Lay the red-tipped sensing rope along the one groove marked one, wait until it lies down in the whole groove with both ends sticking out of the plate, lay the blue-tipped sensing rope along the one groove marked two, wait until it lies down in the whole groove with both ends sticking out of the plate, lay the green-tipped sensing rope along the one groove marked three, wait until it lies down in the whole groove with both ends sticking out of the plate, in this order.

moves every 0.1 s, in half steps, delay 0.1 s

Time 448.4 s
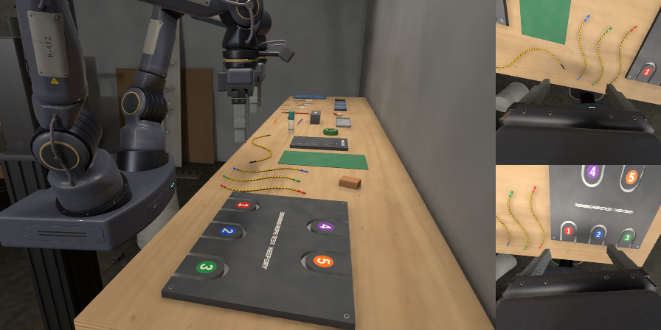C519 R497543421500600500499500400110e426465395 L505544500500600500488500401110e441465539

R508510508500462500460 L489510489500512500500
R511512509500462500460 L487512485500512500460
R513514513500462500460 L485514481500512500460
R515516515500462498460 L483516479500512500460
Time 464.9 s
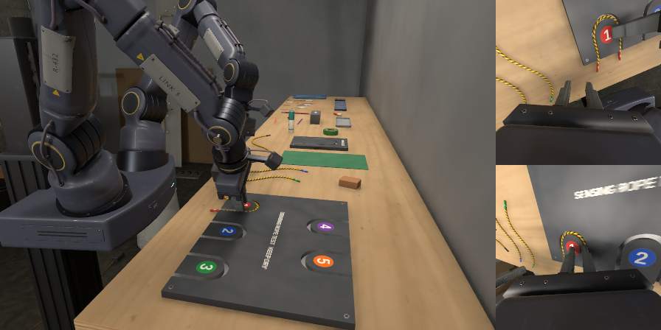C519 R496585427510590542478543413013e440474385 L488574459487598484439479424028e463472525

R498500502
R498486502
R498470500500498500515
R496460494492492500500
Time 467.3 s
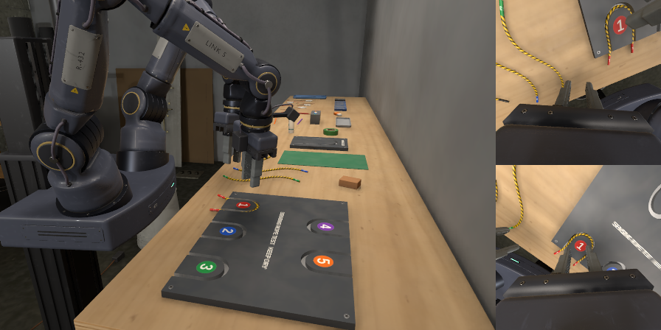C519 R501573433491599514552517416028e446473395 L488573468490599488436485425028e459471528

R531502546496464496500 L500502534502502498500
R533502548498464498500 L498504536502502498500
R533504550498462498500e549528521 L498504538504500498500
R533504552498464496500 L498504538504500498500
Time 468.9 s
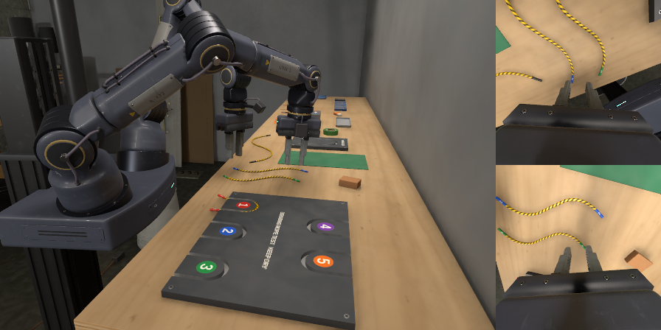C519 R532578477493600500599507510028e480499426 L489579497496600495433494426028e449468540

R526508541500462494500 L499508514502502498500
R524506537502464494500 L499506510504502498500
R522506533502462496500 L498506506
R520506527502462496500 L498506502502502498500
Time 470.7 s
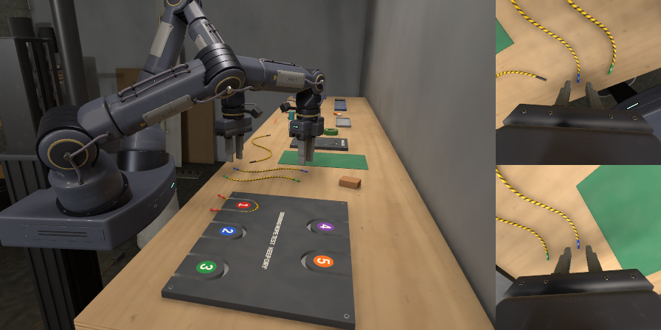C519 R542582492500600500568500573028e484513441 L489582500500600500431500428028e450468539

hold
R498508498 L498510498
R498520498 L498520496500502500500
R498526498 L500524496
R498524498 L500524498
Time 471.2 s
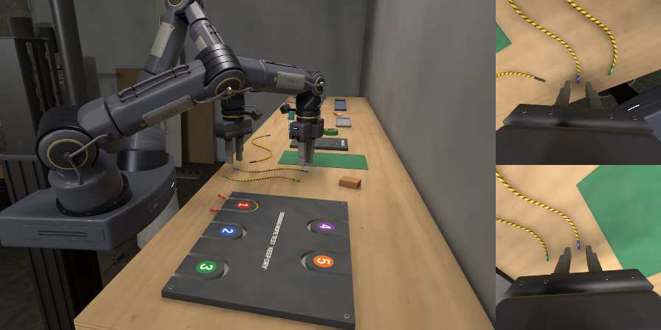C519 R542585492500600500568500573028e485513440 L489585500500600500430500428028e452469538

R498518498 L498520500
R498514498 L496514498
R498508498 L498510498
R498504498 L498506498500502500500
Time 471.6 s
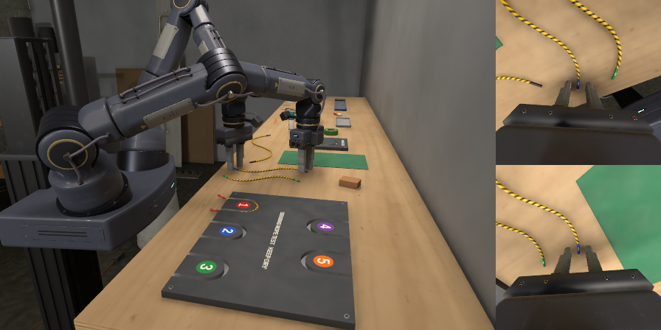C519 R542589492500600500568500573028e485515440 L489589500500600500430500428028e456470537

hold
R498500500
R498500500500500500472 L498498500500500500472
hold
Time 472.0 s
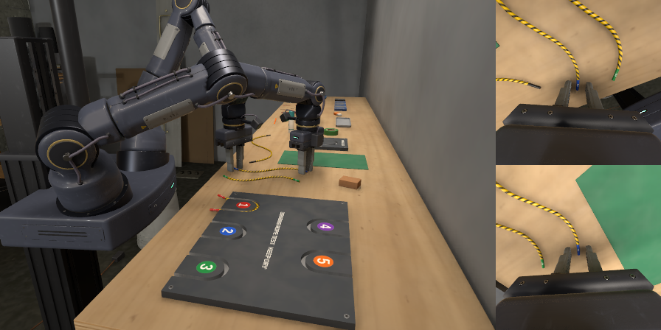C519 R542590492500600500568500573028e485515440 L489590499500600500430500429028e457470536

R498498498
hold
hold
hold
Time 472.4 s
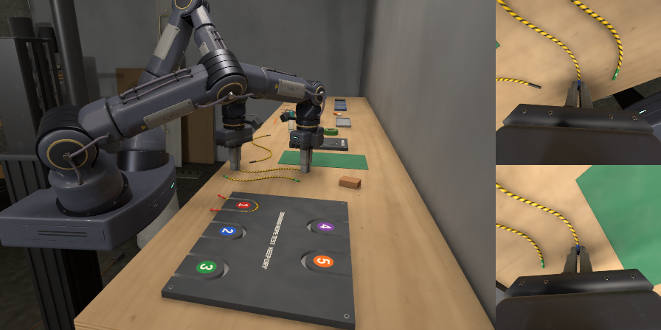C519 R542590492500600500568501573004e485516440 L489590500500600500430499429004e456470537

L498498498
R498488498 L498490498
R498478498 L498478498
R498468500 L498470498
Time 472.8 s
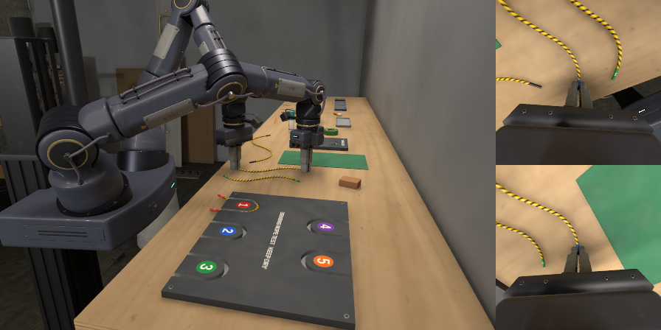C519 R542589492500600500568501573004e485515440 L489589499500600500430500429004e456470537

R498466500 L498468498
R498476498 L498478500
hold
hold
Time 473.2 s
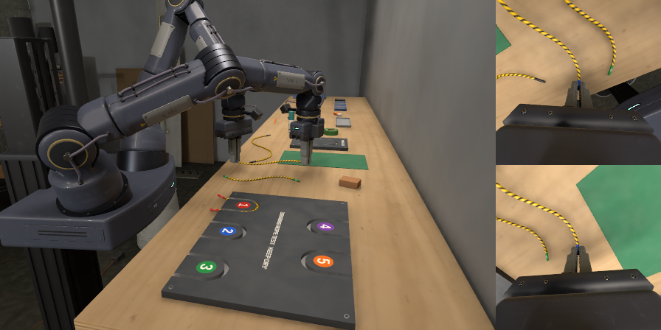C519 R542583492500600500568500573004e484513441 L489584500500600500430499429004e451468539

hold
R496496494502510500500 L498494496500498500500
R491492490502520500500 L498492496500496500500
R489490483500526500500 L498492492500494498500
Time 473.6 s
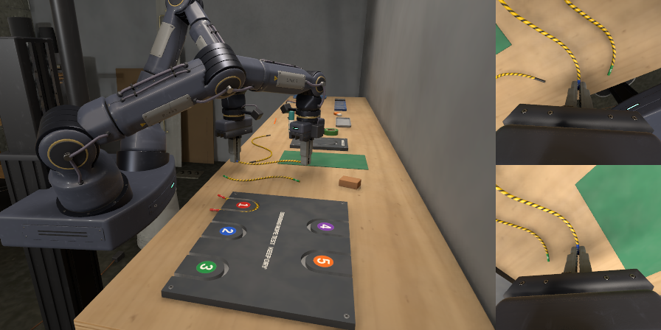C519 R542583492500600500570500571004e484512440 L489583499499600500430499429004e451468539

R485490477500530500500 L497492490500494498500
R482492471500532500500 L495492484500494500500
R480492469500532500500e494476464 L495492480500494500500
R476492465500532500500 L495492476500494500500
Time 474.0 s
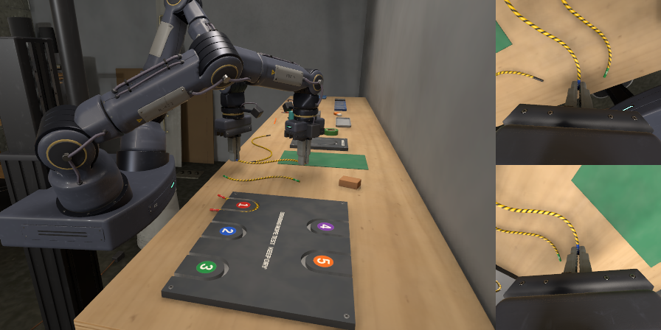C519 R540582487500600500584500555004e483507435 L489582497500600499433500426004e451468538

R474492461498532502500 L492492474500494502500
R472492460498532504500 L490494471498494502500
R469492458498532506500 L492494466496494502500
R469492456498532508500 L492494462494494504500
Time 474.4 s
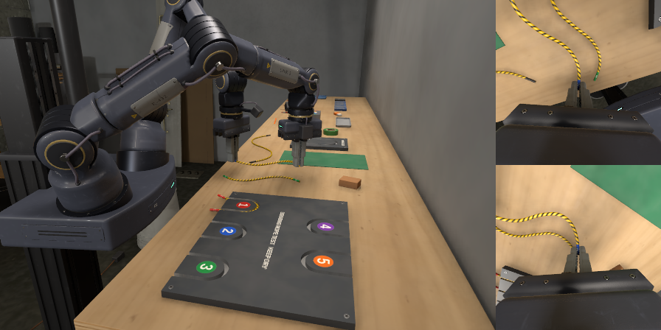C519 R535581479499600500594501533004e481501427 L488581492499600499437499423004e452468536

R467494454499532510500 L490494459492494506500
R467494452499530512500 L487494457490494507500
R467494452499530512500 L489494457490494507500
R465496448499532514500 L487496453488494509500e520510497
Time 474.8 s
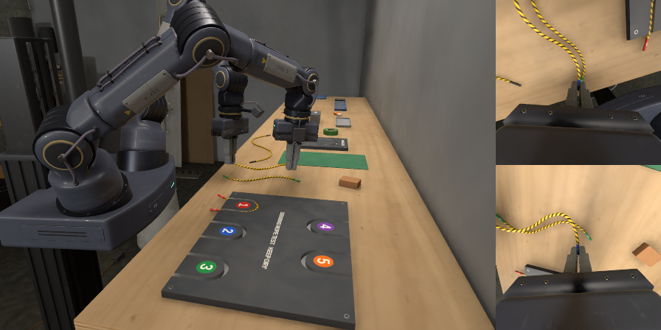C519 R528579468491600500599509507004e478496420 L486579482495600493441491420004e454468534

R465496448501530514500 L485496451488494509500e522512497
R463496446501530514500 L487496451488494507500
R463496446501530514500 L485496449488494507500
R465498444503530516500 L485498447486494509500
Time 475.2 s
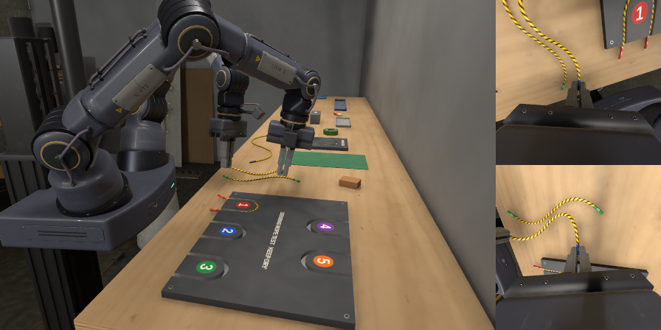C519 R520579457481598503597519484004e474492411 L483579472489598484445481418004e458470532

R465498442505530514500 L487498447486494509500
R464498440505532514500 L485500447488494507500
R463498442505532512500 L483498445488494507500
R465498444505532510500 L483498447490494505500
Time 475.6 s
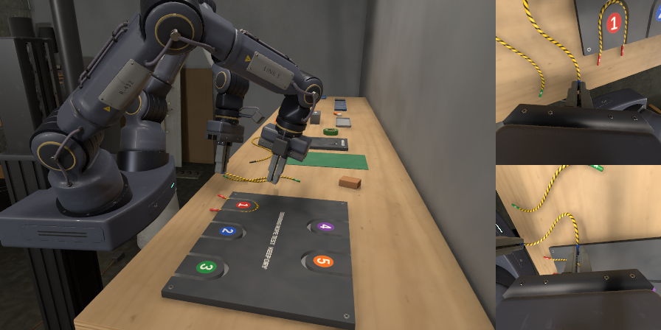C519 R513579444473596512588530462004e469489401 L481579460485596475451471418004e462472529

R465500444505532510500 L485500447492494504500
R462500440504532508500 L483502445492494504500
R464502440504530506500 L485502447494494502500
R467500444502530504500 L485500449496494500500
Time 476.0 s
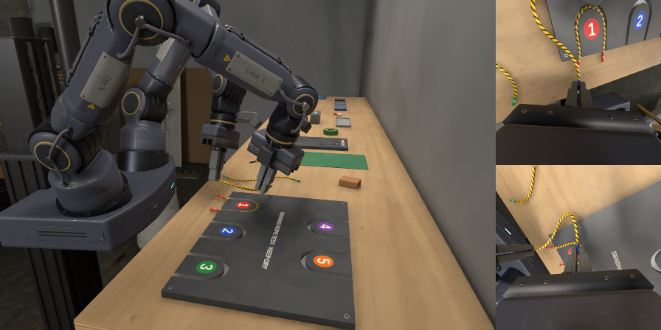C519 R506579431471593522575536444004e462485391 L478579448482593469455464418004e465474524

R465502446500532502500 L485502451498494500500
R465502446500530500500 L487502453498494500500
R465502448500530500500 L487502455498494500500
R467502450500530500500 L487504455500494500500
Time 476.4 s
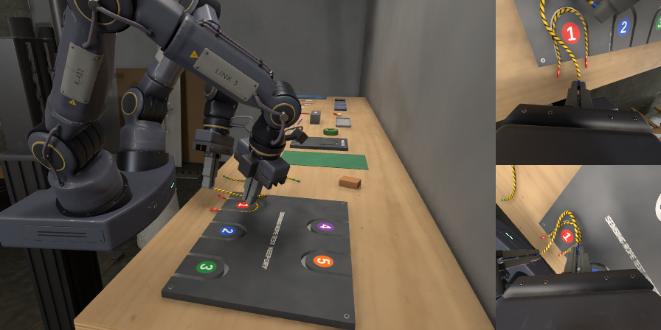C519 R499580419476593529559537429004e452481384 L475580437484593467459463417004e466475516

R467504450498530500500 L489504457500494500500
R465504452498530500500 L490504459500494500500
R463504454500530500500 L492504462498494498500
R461504458500528500500 L492504464498494498500
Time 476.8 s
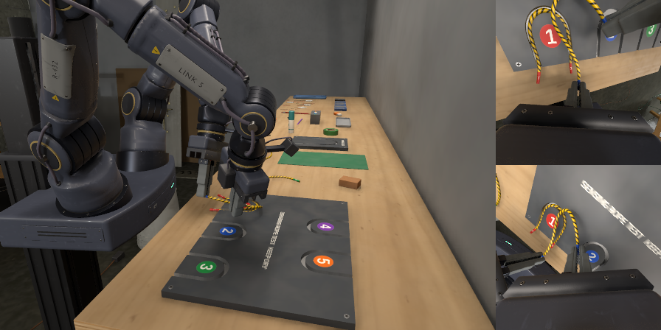C519 R492581408484593533541537417004e442477381 L473581428485593466463463415004e467476507

R462504462500526500500 L496504468500494500500
R460504466500524500500 L498504472500496500500
R458506470500522500500 L500504472500496500500
R457506479500520500500 L502506474500496500500
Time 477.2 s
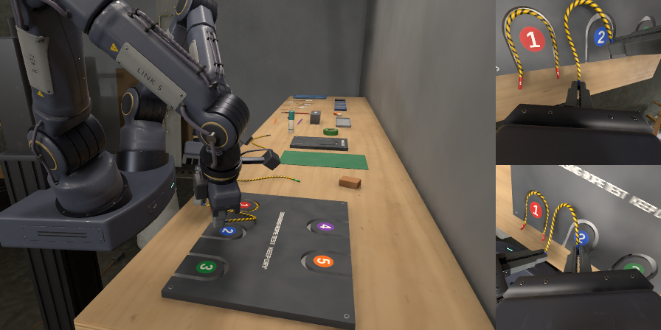C519 R484582399491593536525537410004e433474380 L473582420486593466466463413004e466478500

R455504485498518502500 L505506476500496500500
R457504492498514502500 L507506480
R464506498500510500500 L507506484498498498500
R474506504500508500500 L505506488
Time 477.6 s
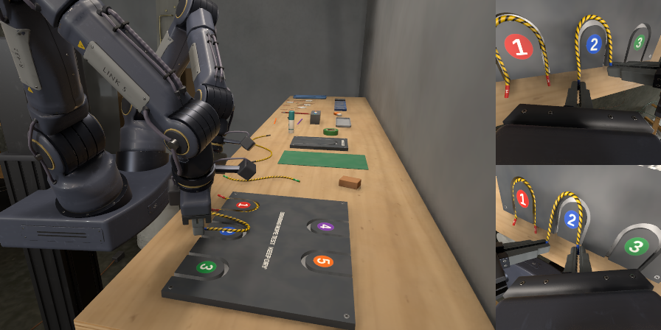C519 R475584396495593537513537408004e426471381 L474584415487593465468463413004e467480495

R480504505500506500500 L504504492500498500500
R488502507 L502502496
hold
R498500502
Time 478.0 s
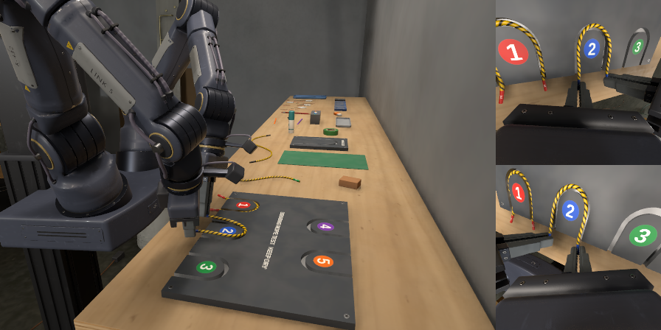C519 R472585397496593537510537408004e423470381 L475585413488593465469463412004e467481493

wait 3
R498498504 L498498504
R500498506
L498498504
hold
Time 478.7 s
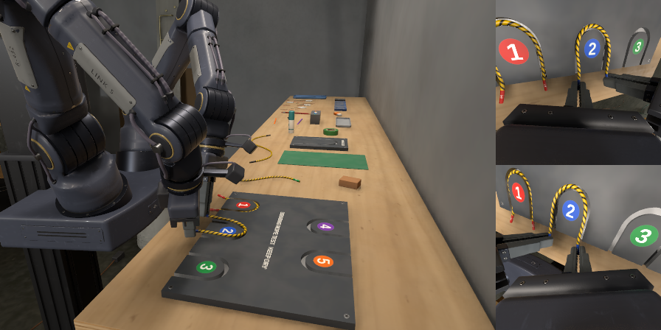C519 R472585397496593537510537408004e424471381 L475585413488593465469463412004e467481493

hold
hold
R494498502500506502500 L498500502500506502500
R492498504498510508500 L498500502500510506500
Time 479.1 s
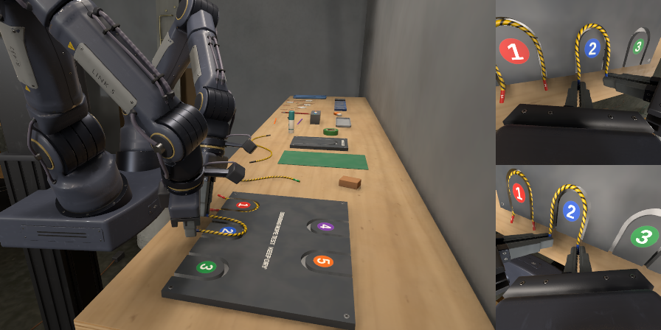C519 R472585397496593537510537408004e424471381 L475585414487593465469463412004e467481493

R494500504499508516500 L498502502503508510500
R496500504499502522500 L498504502505504512500
R498502506498500526500 L498506502505500510500
R498502508498500526500 L498508502502500506500
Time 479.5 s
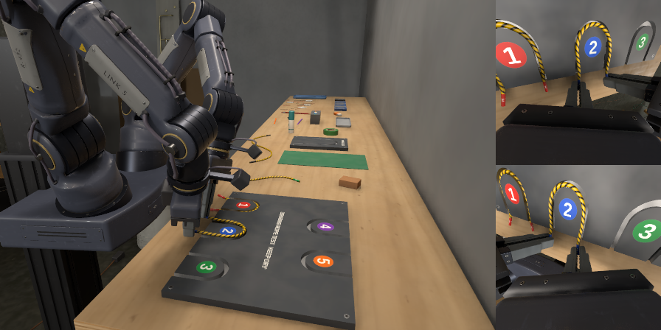C519 R471585398485592537501537407004e427472381 L475586414479592468467463413004e471484494

R498502506499500520500 L498508502500500500500
R498504502499500512500 L498508500498500496500
R498504498 L498506502498500494500
R496504496500500498500 L498506502498502492500
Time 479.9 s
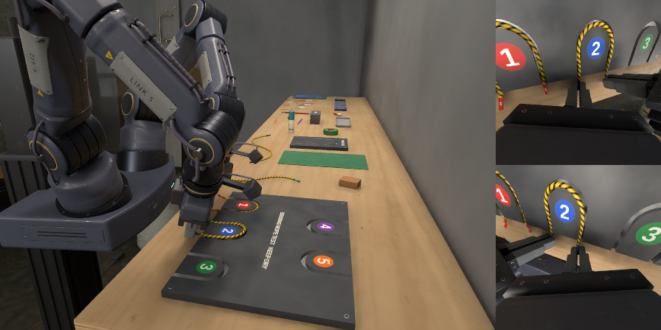C519 R471586398474590535496536407004e434474380 L475588413479592468467463413004e472486493

R496506496502500492500 L500504504498510494500
R498508500501500486500 L500502504498520496500
R500506502499506484500 L502500506500526498500
R498504504499512484500 L500498506500528500500
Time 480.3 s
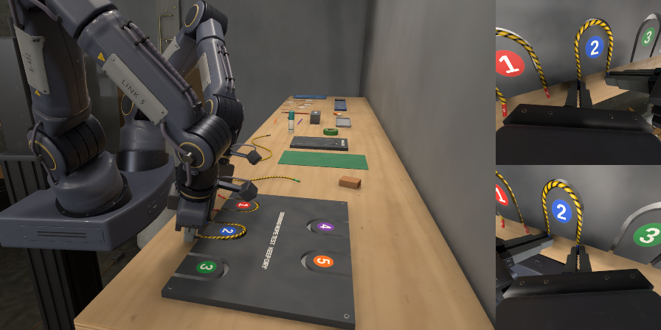C519 R471588398480591536498536407004e433474379 L475589414479593469457463417004e473486493

R498502506499522490500 L500498506500522500500
R500500506500530496500 L500498504500514500500
R498498504500522498500
L498500502500502500500
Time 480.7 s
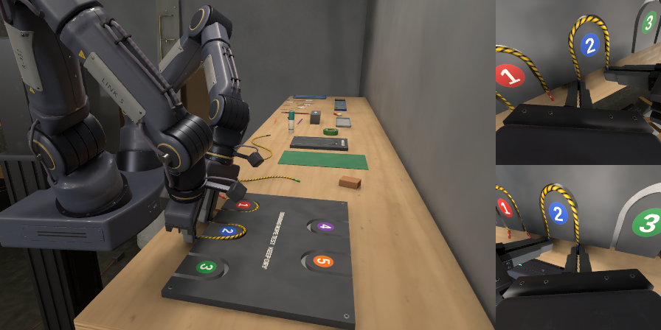C519 R471588398492592538484537408004e428472380 L476588415475593473446463424004e476489493

hold
hold
R498498502500500500510 L498498502498500500510
R498498502500500500509 L498498502498500500509
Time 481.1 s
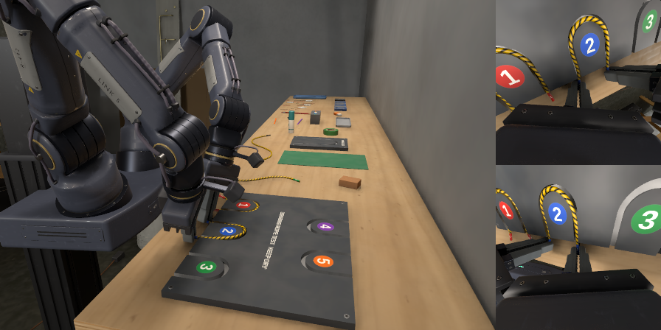C519 R471588398493592538483537409004e427472380 L475589415475593473446463424004e476489493

L498498502500500500500
hold
hold
L500500502
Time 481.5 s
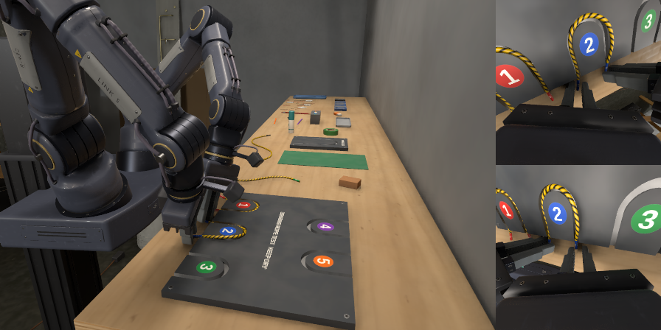C519 R471588398493592538483537409013e427472380 L475588415475593472446463425013e476489493

R498498504 L498500504
R486496507 L491498511
R477490509 L481494519500500500515
R480474507 L479480521
R494462504 L489464523500500498500
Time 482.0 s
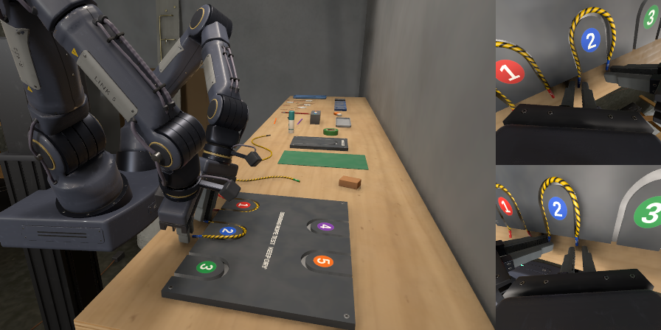C519 R469588399493592538483537409013e425471381 L474588416475593473446463425013e475488495

R528468500502504494500 L508460530504504494500
R560482496505510488500 L522464535509508489500
R576494494505512486500 L526470535511510487500
R574502494505512486500 L524472533509508489500
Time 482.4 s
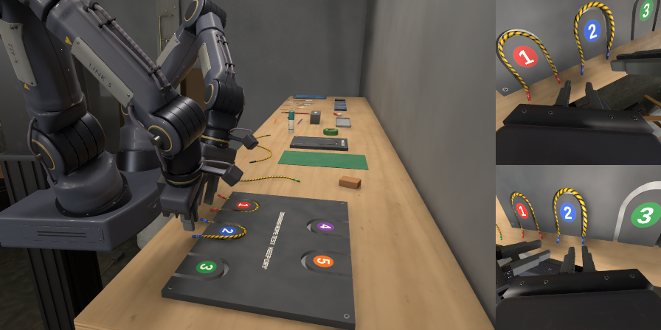C519 R474581399498592540482539410013e423470383 L475581422478595476442468425028e471482500

R558506497503510488500 L518476529507506490500
R542508498501508490500 L516480525506506492500
R520512501 L511484519506506494500
R506516502 L511486515504504494500
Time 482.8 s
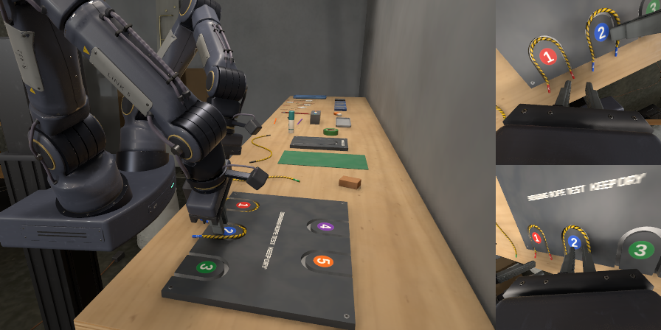C519 R487583398509590542478543412013e428473380 L479576428484597483436476427028e468478502

R500514502 L505490512
R498510500 L502494508502502498500
hold
R498506502
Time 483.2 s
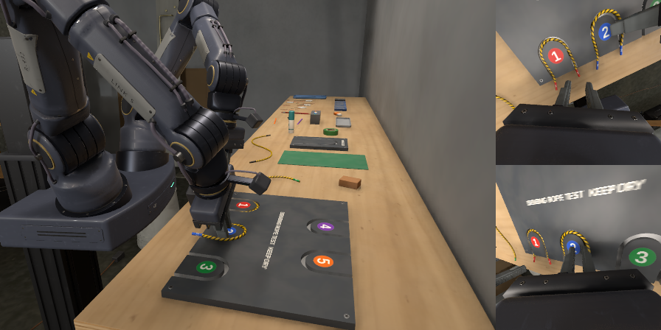C519 R488585398510590542479543413012e430474379 L481574431486598485434480428028e467477504

R498494502 L500498502
R498478500498500500516
R496464496490492501500
R493458490482484503500
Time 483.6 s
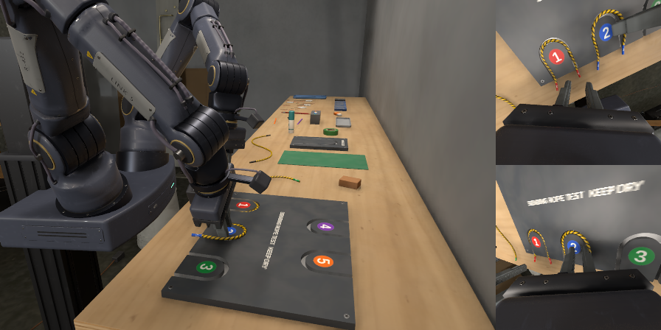C519 R488583398510590542478543412013e429473379 L481574431486598486434480428028e467477503

R493462488480482505500
R495468486478482505500
R495478488480482503500
R495486490482484501500 L498500502
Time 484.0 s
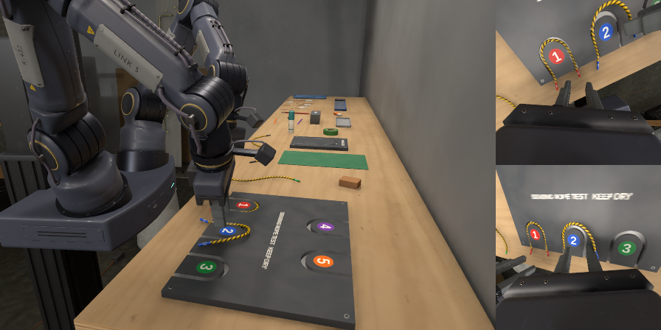C519 R487576395504595530489530405028e425469384 L481574431486598486434480428028e467477503

R496492494
R496496500496498500500
hold
hold
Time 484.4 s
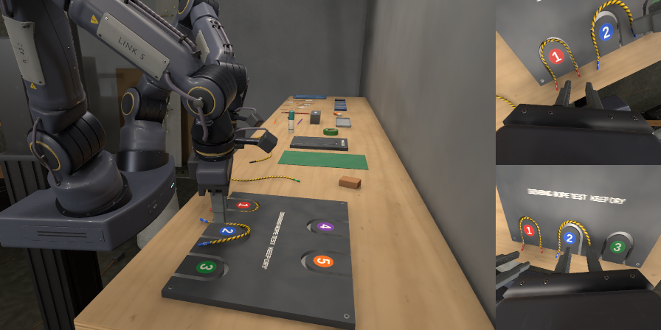C519 R487574393501598522496522403028e424469385 L481574431486598486434480428028e467477503

R492502498492494498487 L491504484498494496487
R482506493486490495500 L482510463498488494500
R469514486482488493500 L471522442498486492500
R463524482480488493500 L468534432498486492500
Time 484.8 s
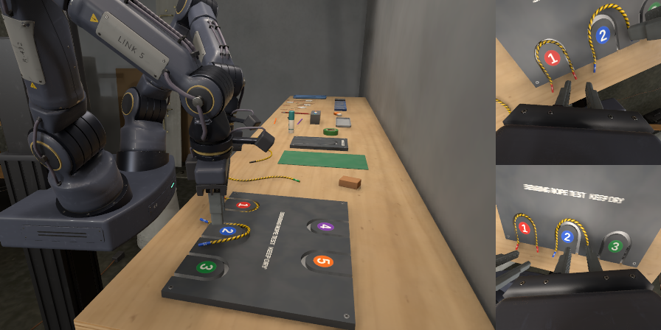C519 R486574393501598518499518402028e423468386 L480575428488598484436481426028e465477500

R465528484479488491500 L475538447498486492500
R475524487481490491500 L486528473498488492500
R486514495488494495500 L493514490498492494500
hold
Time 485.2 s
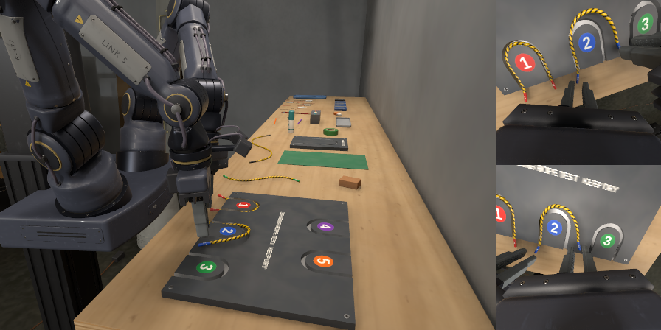C519 R479580389507600504508504400015e419467387 L475582416495598483443483420015e462480488

R498498502 L500500502
hold
R498500502 L498500502
R500508504 L498508502500498500500
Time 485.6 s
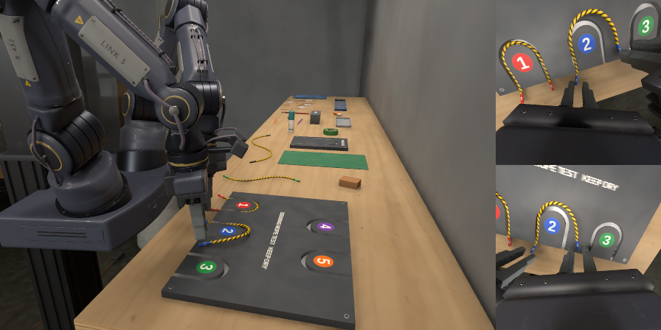C519 R478581388508600501510500400015e418466388 L475583415497598482444484419015e461480488

R500518504 L500518502500496500500
R498522504 L500522502
R498520502 L500522502500498500500e510510491
R498514502 L498516502e510508493
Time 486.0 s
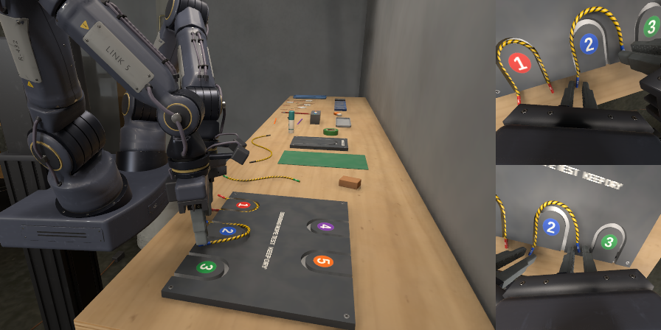C519 R478584389508600501510500400015e421467387 L475586415498598482446484418015e462481486

R500508502 L498510502e504506496
Le500504498
hold
R498498502
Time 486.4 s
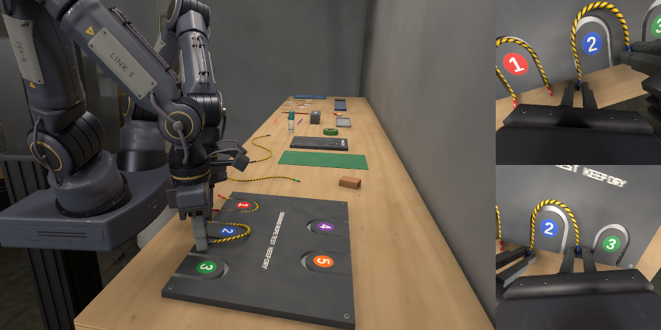C519 R478587388508600501510500400015e423468386 L475589415498598482446484417015e463482485

R498498502500500500485 L498498500500500498485
hold
hold
hold
